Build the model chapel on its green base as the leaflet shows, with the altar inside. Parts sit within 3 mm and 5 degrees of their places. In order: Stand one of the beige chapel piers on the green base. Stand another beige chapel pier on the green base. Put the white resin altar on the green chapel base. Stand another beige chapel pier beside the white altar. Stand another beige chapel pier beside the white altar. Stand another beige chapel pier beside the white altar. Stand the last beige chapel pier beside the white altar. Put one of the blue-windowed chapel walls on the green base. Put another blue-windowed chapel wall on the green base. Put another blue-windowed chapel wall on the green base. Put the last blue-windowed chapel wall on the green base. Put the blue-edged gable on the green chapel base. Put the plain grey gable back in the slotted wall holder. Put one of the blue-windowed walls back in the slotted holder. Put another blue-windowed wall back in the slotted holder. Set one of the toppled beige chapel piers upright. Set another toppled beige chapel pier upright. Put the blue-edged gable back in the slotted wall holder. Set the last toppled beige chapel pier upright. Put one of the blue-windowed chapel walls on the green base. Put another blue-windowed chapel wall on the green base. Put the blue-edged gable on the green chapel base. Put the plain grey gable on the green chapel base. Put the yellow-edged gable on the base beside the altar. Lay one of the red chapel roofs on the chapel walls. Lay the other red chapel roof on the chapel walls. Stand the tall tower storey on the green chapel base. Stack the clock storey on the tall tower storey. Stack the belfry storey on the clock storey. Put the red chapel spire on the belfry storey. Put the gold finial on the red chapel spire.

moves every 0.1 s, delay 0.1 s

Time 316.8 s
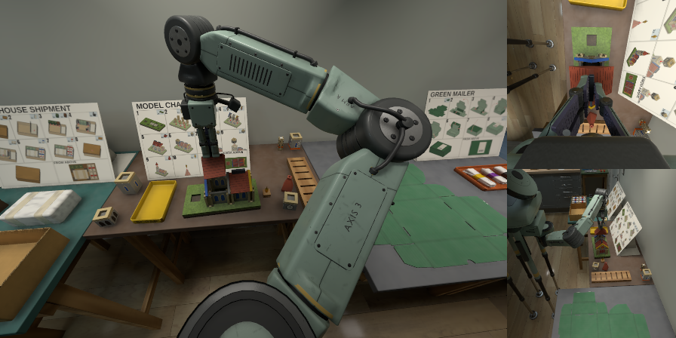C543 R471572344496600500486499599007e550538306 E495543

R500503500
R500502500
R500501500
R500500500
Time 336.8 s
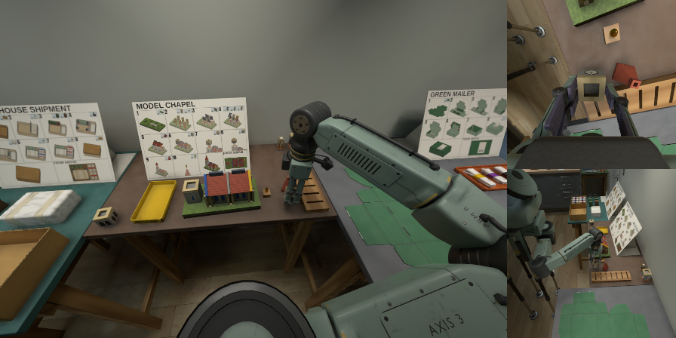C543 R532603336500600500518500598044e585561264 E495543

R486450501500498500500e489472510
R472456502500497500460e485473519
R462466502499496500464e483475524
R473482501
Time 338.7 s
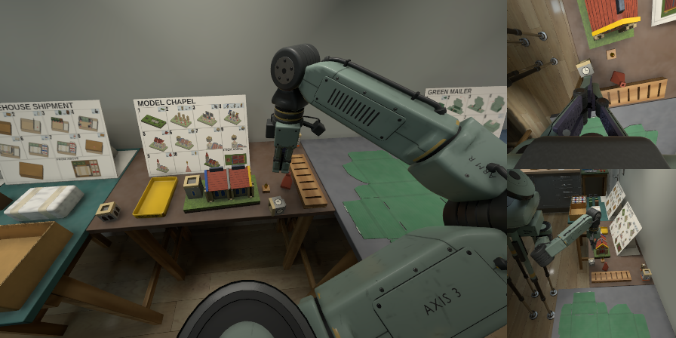C543 R520581337500600500513500599000e577545274 E495543

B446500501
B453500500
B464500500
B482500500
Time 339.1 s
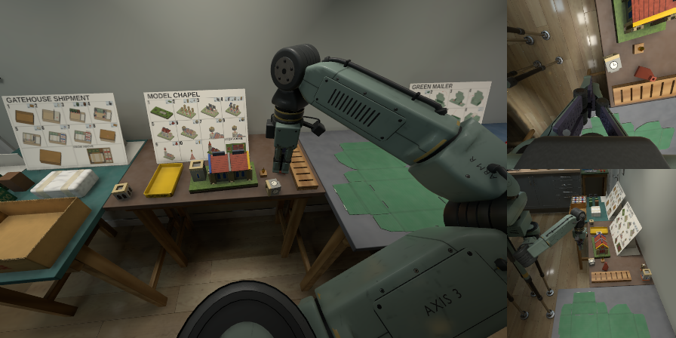C543 R520580337500600500513500599000e577546274 E495543

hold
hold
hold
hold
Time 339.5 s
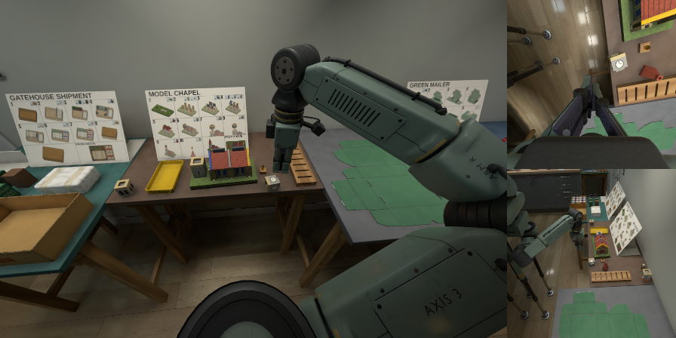C543 R520581337500600500513500599000e577545272 E495543

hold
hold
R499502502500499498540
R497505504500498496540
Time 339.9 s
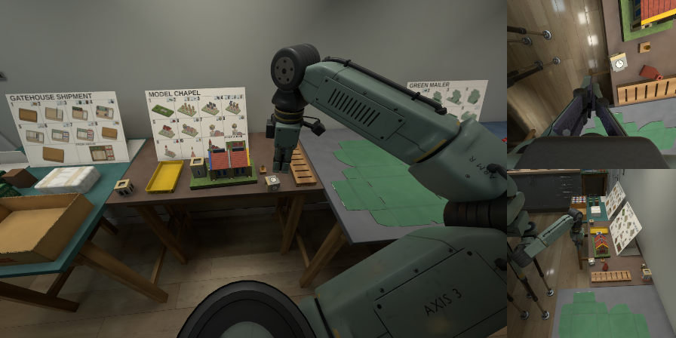C543 R520581337500600500513500599000e577545272 E495543

R493510508500495493540
R490514512501493490540
R488517515501492486540
R486519517501491484538
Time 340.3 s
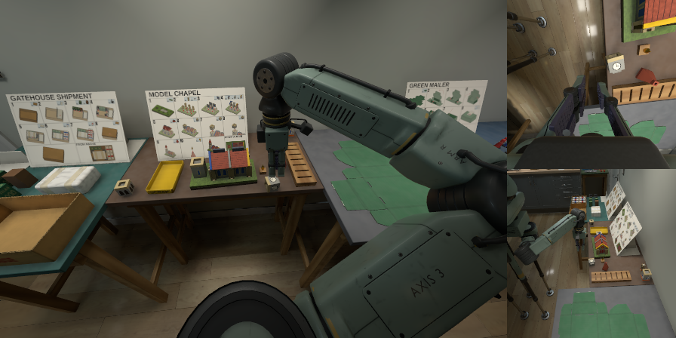C543 R517585341512599501505498600024e574544278 E495543

R485520518501490484500e476487530
R485521518501490484500e475488529
R486520518502490484500e473491529
R486520518502490484500e472494530
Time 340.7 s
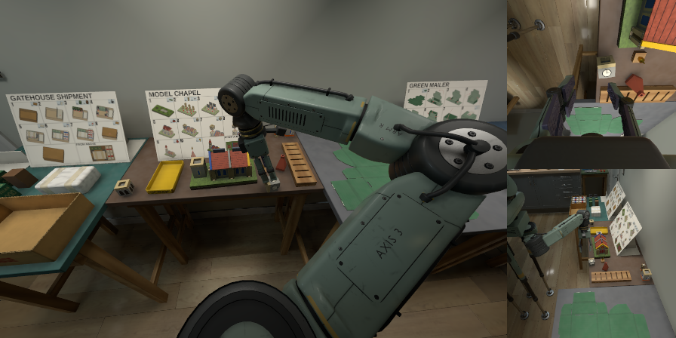C543 R511594348535594504491498600058e565539291 E495543

R489519516501490486500e475497526
R493519513501492488500e480499521
R498520509501495493500e489504513
R502518505
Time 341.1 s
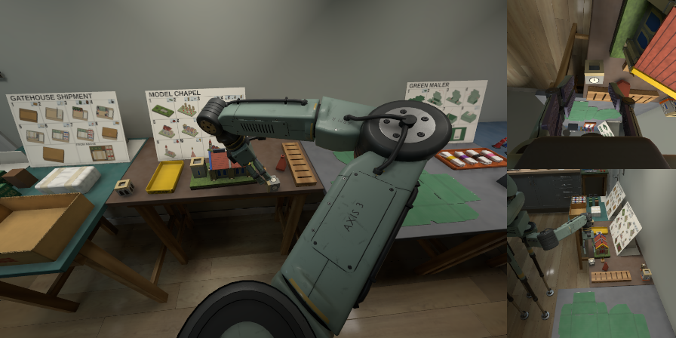C543 R507602354551585511479500598058e554537302 E495543

R503515503
R503509502
R502506500
R502504500
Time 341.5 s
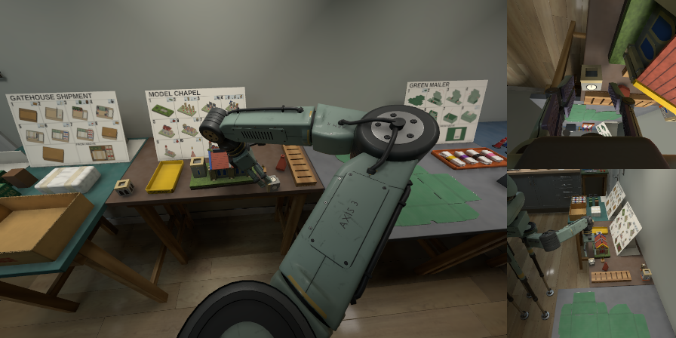C543 R508607356552585512478500598058e554540304 E495543

hold
R500501500
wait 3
R502504500
R503508501
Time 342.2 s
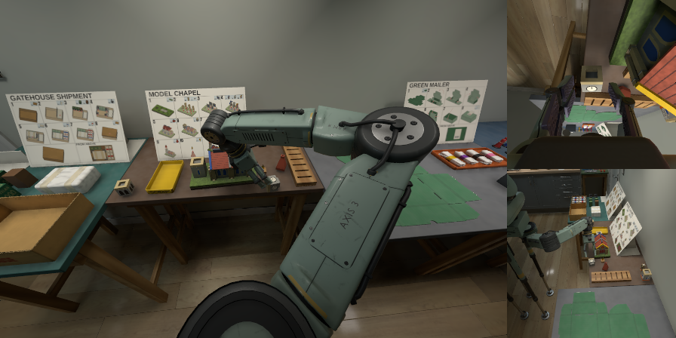C543 R508608356551585512478500598058e554540304 E495543

R506512501
R507514502
R510517502
R511518502e505506499
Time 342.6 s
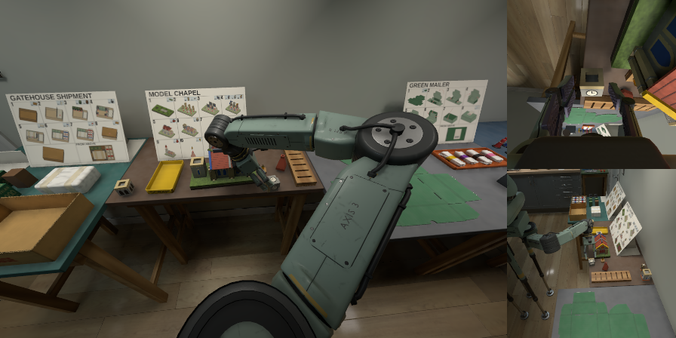C543 R511612356551585512478500598058e556543304 E495543

R509515502
R506510501
R503505501
R501502501
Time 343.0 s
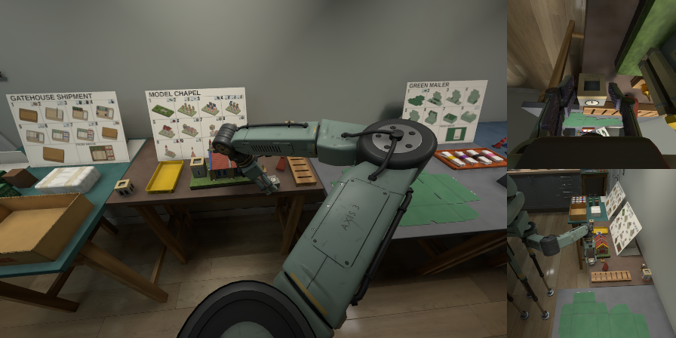C543 R514619357551585512478500598058e558545304 E495543

R500501500
hold
R500500500500500500460
R500500500500500500460
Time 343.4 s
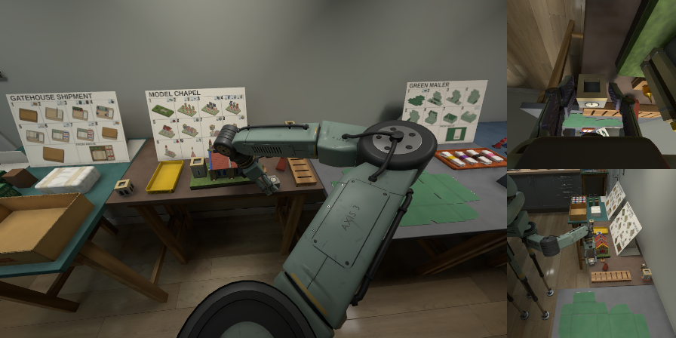C543 R515620357551585512478500598058e558546304 E495543

R500500500500500500460
R500500500500500500460
R500500500500500500460
R500500500500500500490
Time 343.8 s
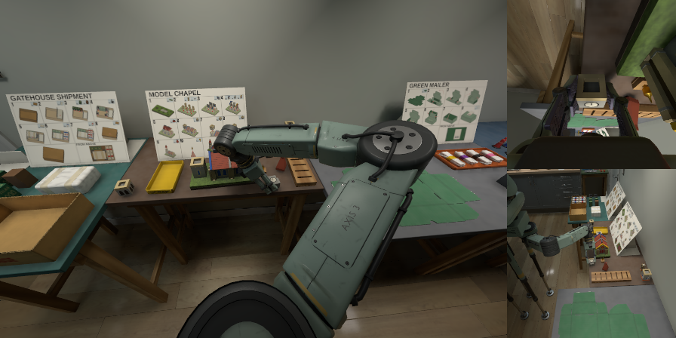C543 R515619357551585512478500598044e558546304 E495543

R500500500500500500490
R500500500500500500490
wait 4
R500494500
R501486500
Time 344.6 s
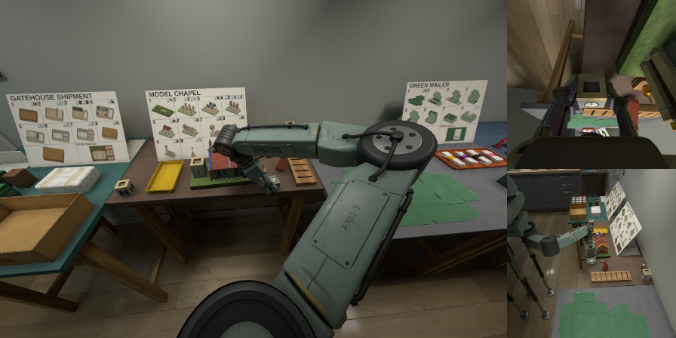C543 R515619357551585512478500598043e558546304 E495543

R501477500
R501472500
R499470500e497484493
R496471500501501501500e496484493
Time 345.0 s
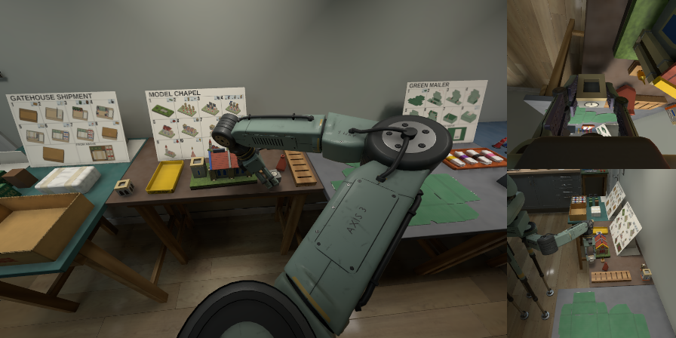C543 R515610357551585512478500597043e558542301 E495543

R493476500503504504500
R492482500506508508500
R490485500508511511500
R487485499509512513500e512509493
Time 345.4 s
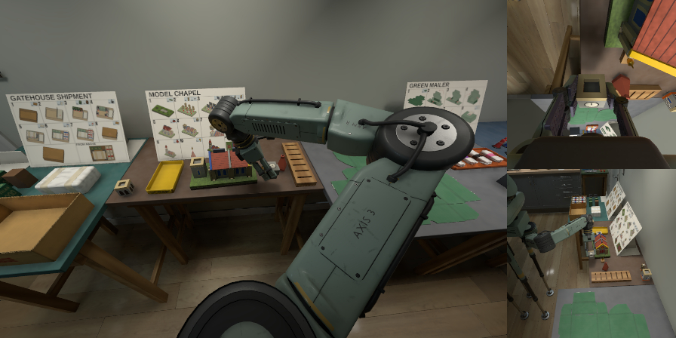C543 R512601357545588513486492599043e558538298 E495543

R486484499509512514500e513517497
R486485500509512514500e511514497
R485484500509512513500
R484484500509512513500
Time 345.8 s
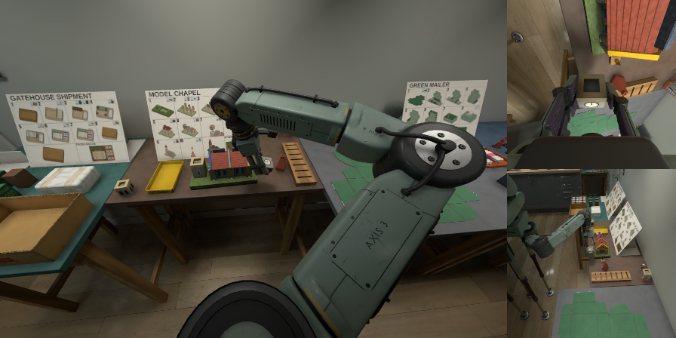C543 R506594357530593519506478597043e563543296 E495543

R484485500509511513500
R485485500509511513500
R484485500509512514500
R484486500509512514500
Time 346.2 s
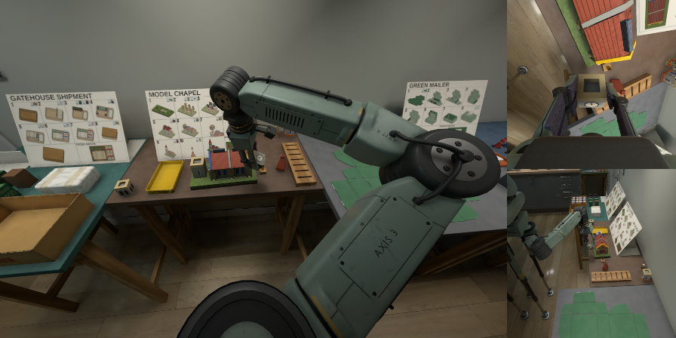C543 R499588357516595528527469591043e565544294 E495543

R483488501509512513500
R483488502509512513500e504500494
R483489502509512513500
R482490502509512514500
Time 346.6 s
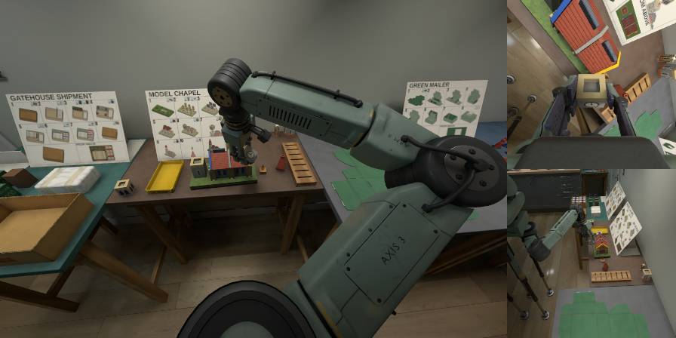C543 R493583357505593537546465582043e567545291 E495543

R479491503509512514500e502515508
R477491504509511513500e499518514
R473493505509511513500e496511513
R472494505510512513500
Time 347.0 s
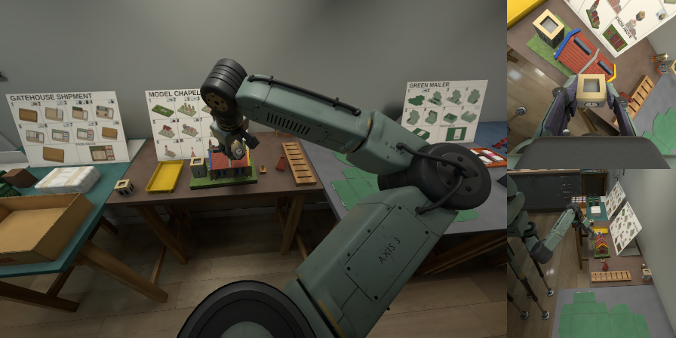C543 R483579359494586550568467565043e568549293 E495543

R471495506510512514500
R471497507509512514500
R471499507509512514500
R470500507510512513500
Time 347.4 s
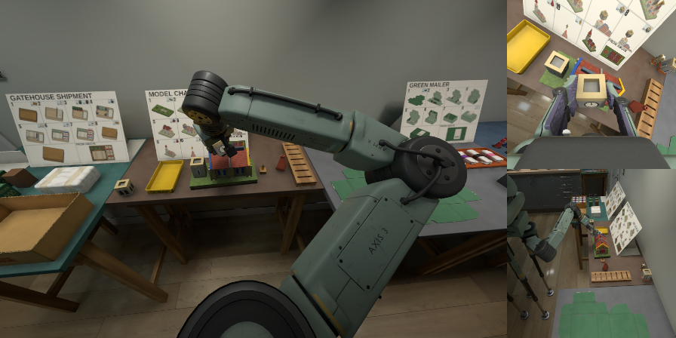C543 R471577362488577563584474548043e564549298 E495543

R470500507510511513500e483495516
R470500508509511513500e481494517
R470500507509512514500e478501522
R471501507509512514500e474515529
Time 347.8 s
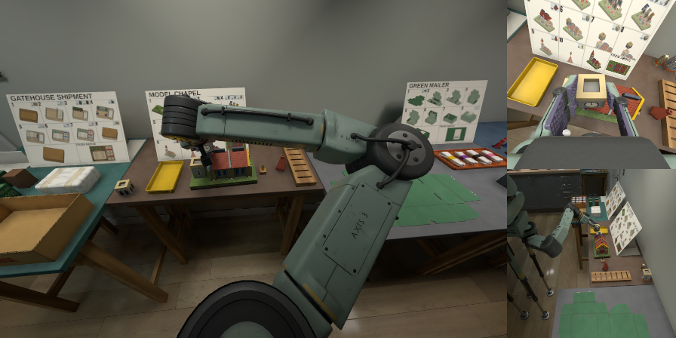C543 R459577365487565575594485530043e557547305 E495543

R474502507509511513500e475517527
R479506506508510511500
R486514505505506507500
R492521504
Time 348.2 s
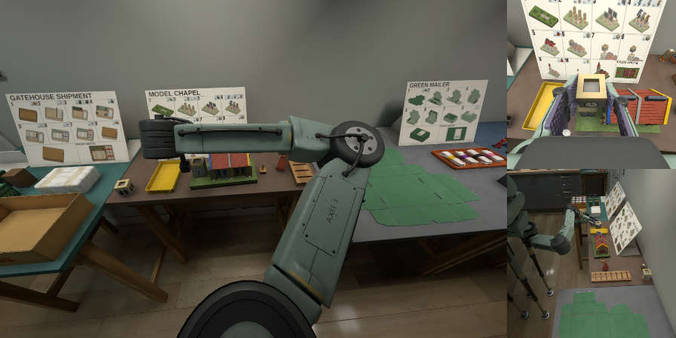C543 R449579368489553584599500514043e547552316 E495543

R497521503500500500500
R499516502e499503502
R500511501e500502501
R500507501
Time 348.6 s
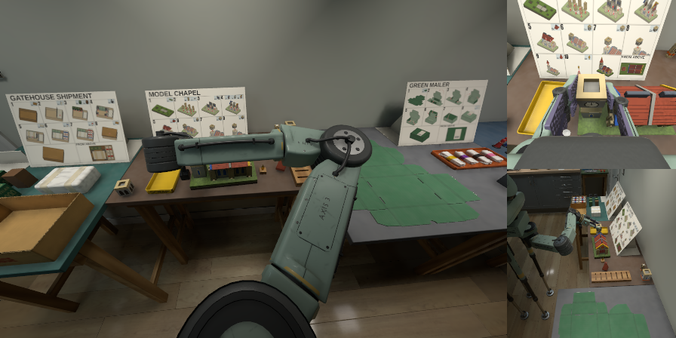C543 R448587369489553584599500513043e545556318 E495543

R500505501
R500503500
R500501500
hold
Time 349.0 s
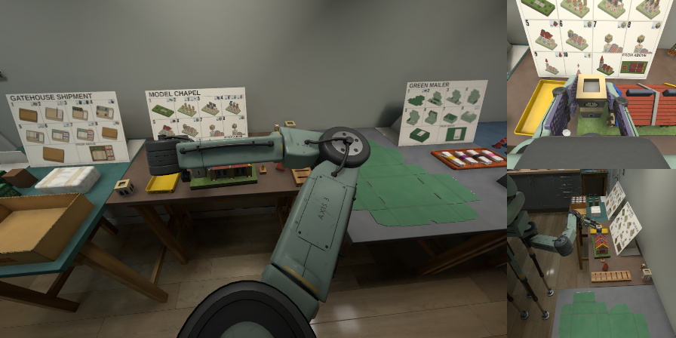C543 R447589369489553584599500513043e545557319 E495543

hold
R500500500
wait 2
R500503500
R500506500
R500508500
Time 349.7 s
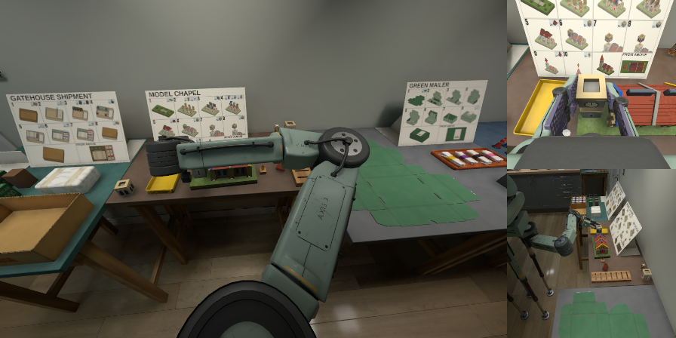C543 R447590369489553584599500513043e545557319 E495543

R500508501
R500507500500500501500
R500505500
R500505500
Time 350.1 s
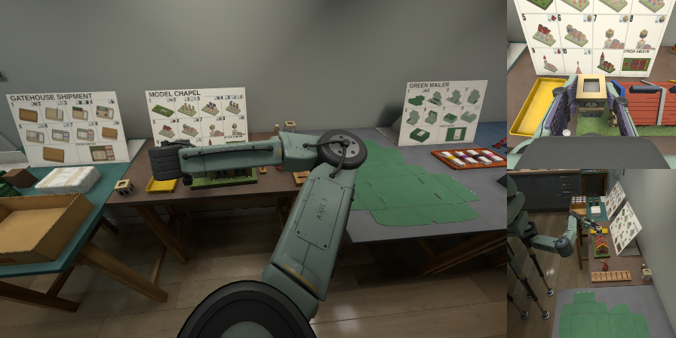C543 R447593369488553584599501513043e545559319 E495543

R500505500
R500505500
R500505500e498499500
hold
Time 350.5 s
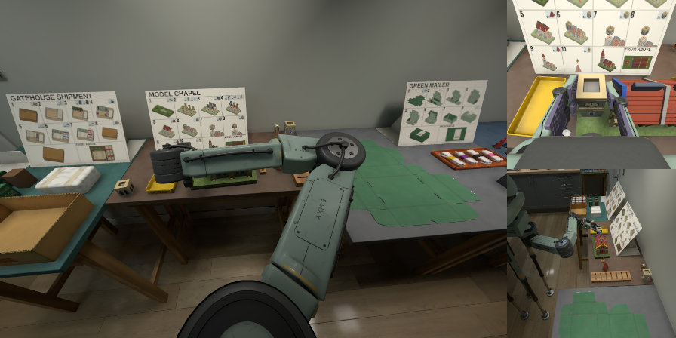C543 R447595370488553584599501513043e545561320 E495543

hold
R500501499500500500510
hold
hold
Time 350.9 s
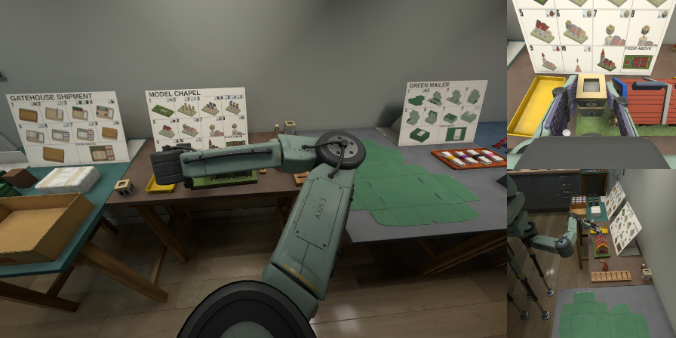C543 R447595369489553584599501513046e545560320 E495543

hold
R501499500
R501496497
R501491492
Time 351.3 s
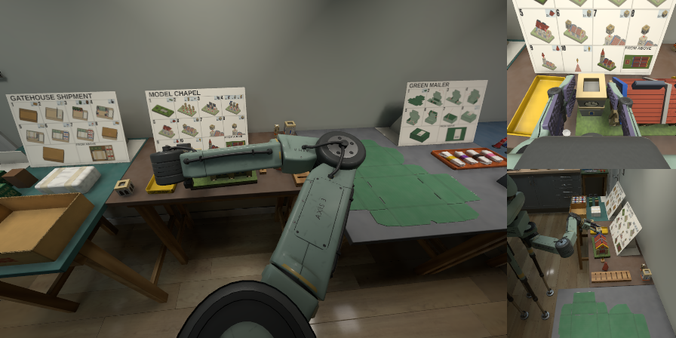C543 R448595369489553584599501513054e545560320 E495543

R502485485
R502480480499500500503
R496482480497500499500e494487500
R487488484494499498500e485485504
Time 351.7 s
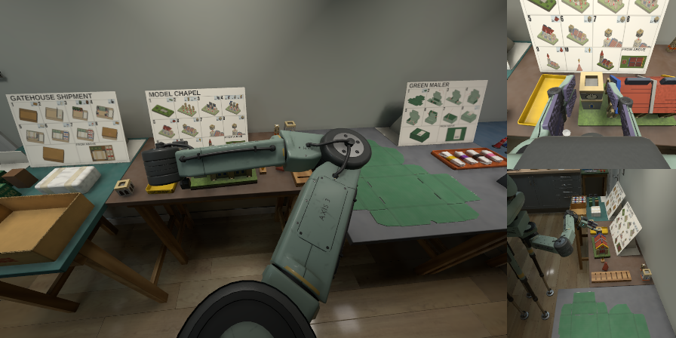C543 R448589363488554584599501513055e546558319 E495543

R475497490488499497500
R465504494484499497500
R459508495481498497500
R459509495481498496500e456499517
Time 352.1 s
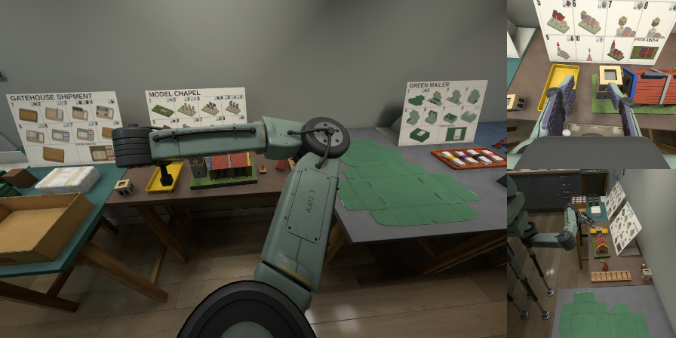C543 R437588359490568572599499515057e535554323 E495543

R460508494482498496500e455499514
R459507494482498497500e454502512
R458509494481498497500e453507511
R458509495481498497500e452506508
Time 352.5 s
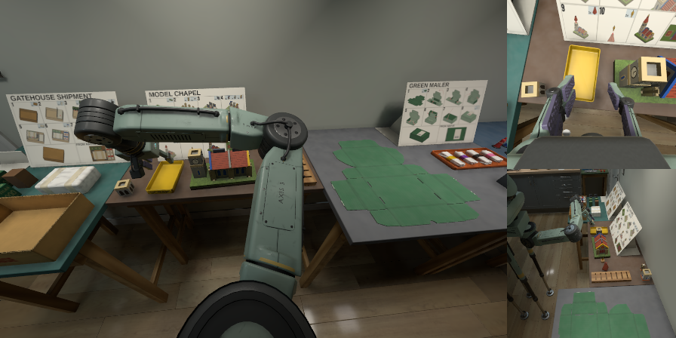C543 R420592356492586551598499518057e516554330 E495543

R456509495482498497500
R454510495482498497500
R451512494481498497500
R452512494482498497500
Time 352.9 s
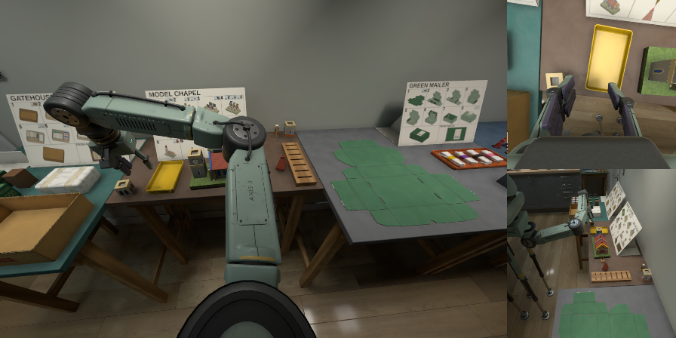C543 R401596354496597525598499521056e494557332 E495543

R455512495483498497500e443508490
R462512496486498497500
R474512497491499499500
R486514498496500500500
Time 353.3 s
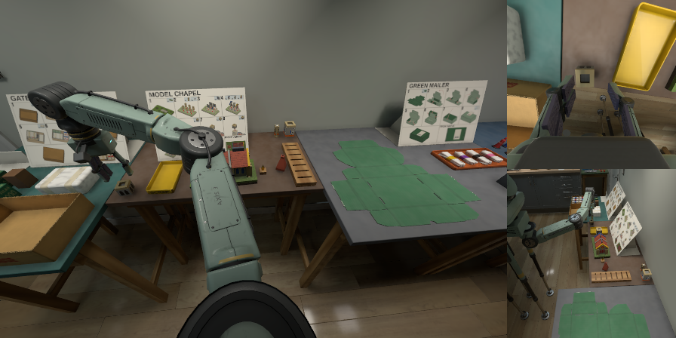C543 R384601352500600502597499524057e470561329 E495543

R495512501
R499508501
R500505501
R500504501
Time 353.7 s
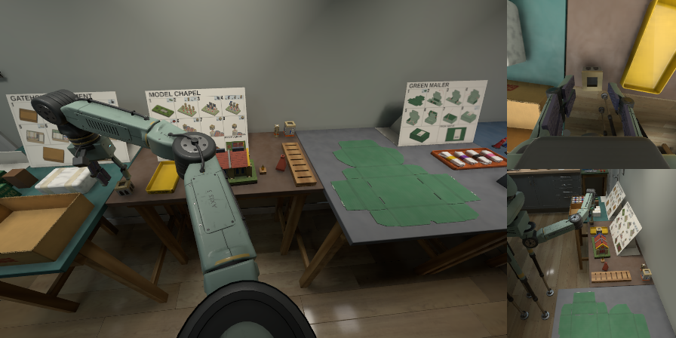C543 R381605352500600500597500523057e466564328 E495543

hold
R500501500
hold
hold
R500504500
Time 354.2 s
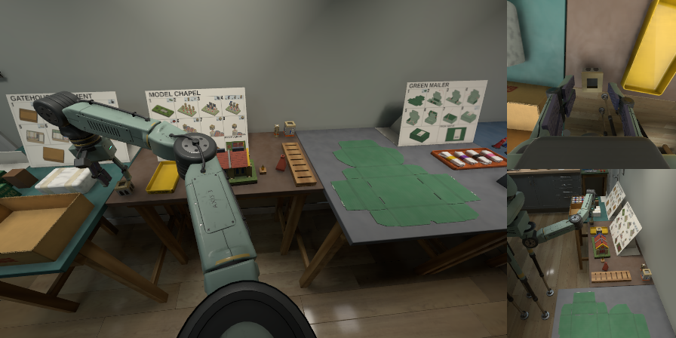C543 R381606352500600500597500523057e466565328 E495543

R501509500
R501516500
R501520500
R500519500
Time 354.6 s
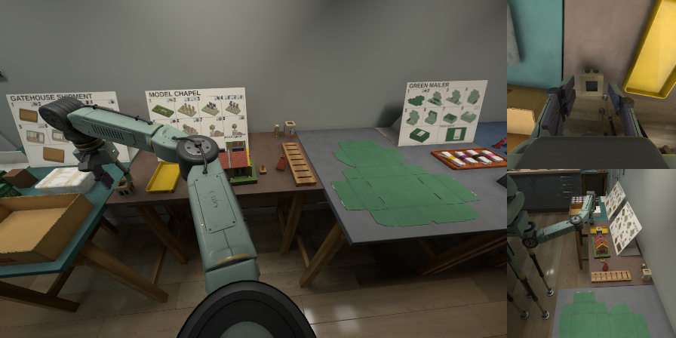C543 R381611352500600500597500523056e467567329 E495543

R500513500e503503501
R500507500
R500504500
hold
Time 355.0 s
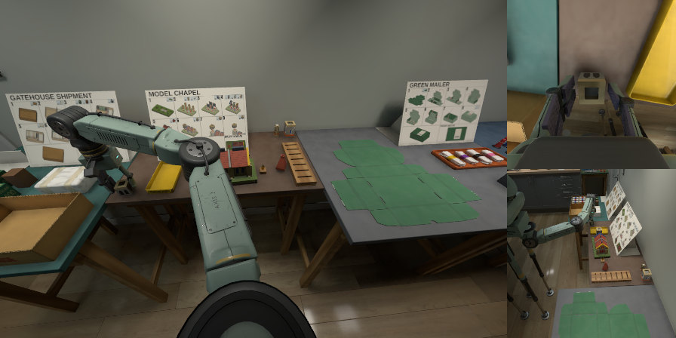C543 R381615352500600500597500523057e468569329 E495543

R500500500500500500460
R500500500500500500460
R500500500500500500460
R500500500500500500460
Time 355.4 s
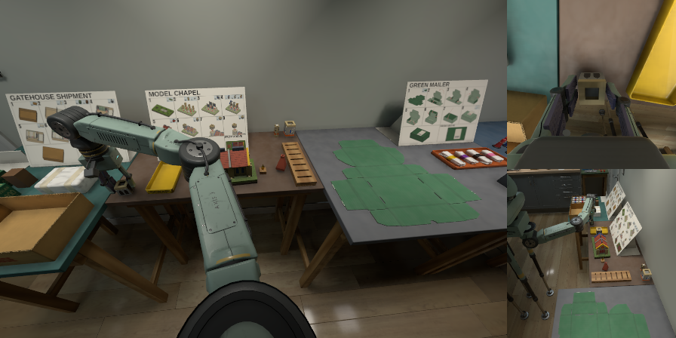C543 R381615352500600500597500523045e468569329 E495543

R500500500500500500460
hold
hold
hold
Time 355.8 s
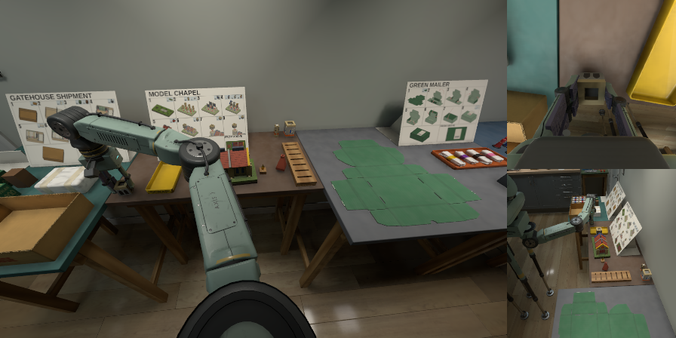C543 R381615352500600500597500523039e468569329 E495543

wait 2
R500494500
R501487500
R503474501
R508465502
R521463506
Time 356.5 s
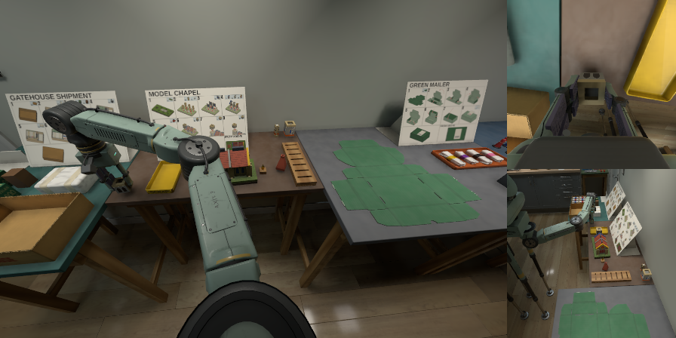C543 R382610352500600500597500523040e468567329 E495543

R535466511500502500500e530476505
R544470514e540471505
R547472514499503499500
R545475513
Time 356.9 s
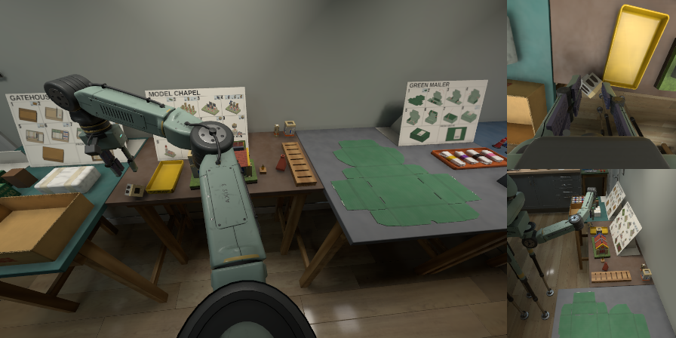C543 R394596356499600501598500522032e479557330 E495543

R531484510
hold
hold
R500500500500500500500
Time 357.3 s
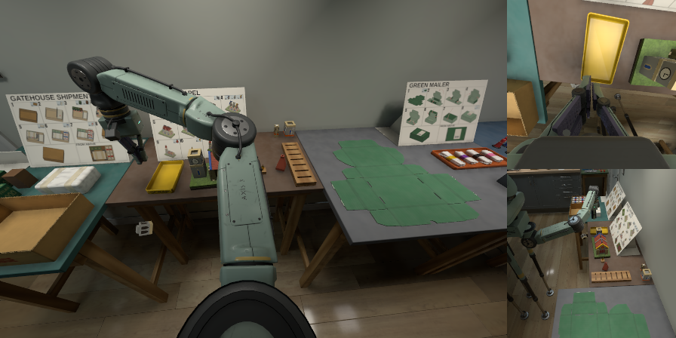C543 R407589360500600500598500520000e489555331 E495543

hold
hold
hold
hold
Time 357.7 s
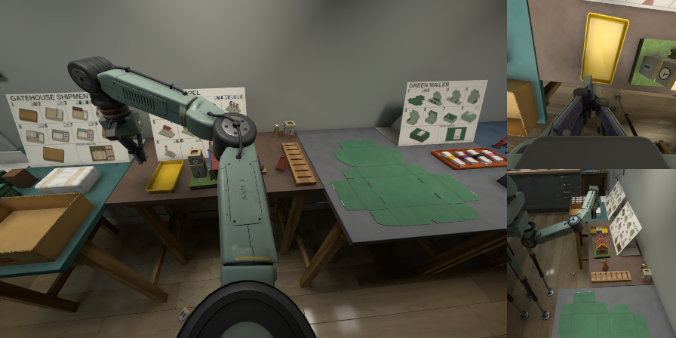C543 R407589360500600500598500520000e489555331 E495543

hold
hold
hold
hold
